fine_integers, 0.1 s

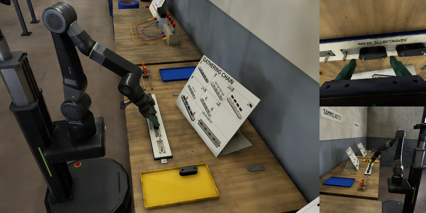R 437 -153 58, 50 -1 -86, 1 100 0, 85. Base. Camera 301 -1015 793, 14 78 -61, 98 -17 0
43655,-15346,5802,106,26150,-62,8513,0,0,0

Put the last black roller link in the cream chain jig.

43945,-16596,8184,906,26138,-275,8813,0,0,0
